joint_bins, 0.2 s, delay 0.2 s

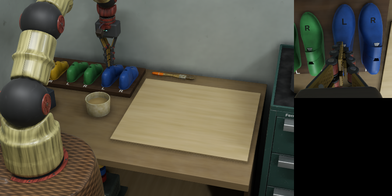R joints -4 50 18 56 0 57 5, 797 57 878, 0 0 -100, -1 -100 0, 0. Torso joints 228. Base. Camera -885 -600 1822, 81 24 -53, 27 -96 -2

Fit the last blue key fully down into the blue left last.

128 122 125 129 127 136 128 77 128 128 128 128
